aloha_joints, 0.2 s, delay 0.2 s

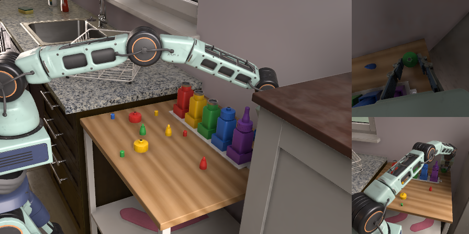R joints 23 71 -5 41 22 45 -36, 781 -294 56, 46 0 -89, 0 -100 0, 47. Torso joints 401. Base. Camera -85 -1015 700, 47 75 -46, 86 -51 5
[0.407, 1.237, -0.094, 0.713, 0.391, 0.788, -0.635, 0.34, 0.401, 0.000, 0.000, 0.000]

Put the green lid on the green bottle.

[0.362, 1.021, -0.107, 0.900, 0.371, 0.812, -0.594, 0.32, 0.401, 0.000, 0.000, 0.000]
